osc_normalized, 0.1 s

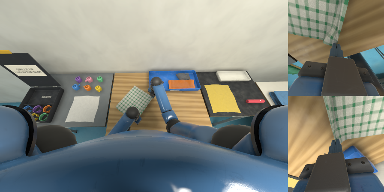R 488 -85 847, 0 1 -100, 57 82 1, 2. L 268 67 845, 1 0 -100, -57 -82 0, 2. Base. Head 0 63. Camera 94 0 1627, 45 0 -89, 0 -100 0

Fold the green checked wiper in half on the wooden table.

[0.058, 0.086, 0.083, -0.016, 0.019, 0.000, 1.00, 0.065, 0.080, 0.084, -0.026, -0.009, 0.001, 1.00, 0.000, 0.000, 0.000, 0.000, 0.000]
